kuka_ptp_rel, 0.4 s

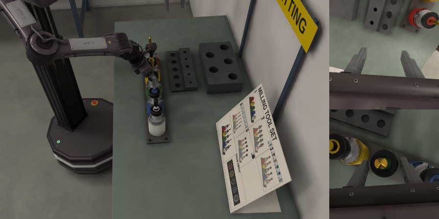R joints 59 21 -91 79 -41 -21 73, 510 47 158, 25 39 -89, 85 -53 0, 59. L joints 101 67 -112 101 -77 1 -97, 454 360 316, 0 0 -100, -66 -75 0, 65. Torso joints 926. Base. Camera 1076 -816 1174, -32 55 -78, 87 49 -1

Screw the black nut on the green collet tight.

R: PTP_REL {A1 2.22, A2 -0.62, A3 -1.58, A4 -2.80, A5 -1.54, A6 7.57, A7 -8.34}
R: GRIP(38.2)
L: PTP_REL {A1 0.21, A2 0.18, A3 0.09, A4 0.42, A5 -0.24, A6 -0.05, A7 0.23}
SET_torso({t1 -1.0})
